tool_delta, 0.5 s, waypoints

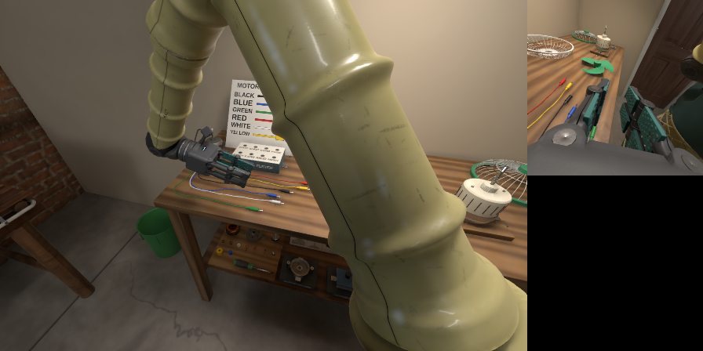R -56 350 468, 93 31 -22, -23 0 -97, 30. Head -21 37. Camera 509, 0 61 79, 100 0 0

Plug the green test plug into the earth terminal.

R421478538496501501500 E501500
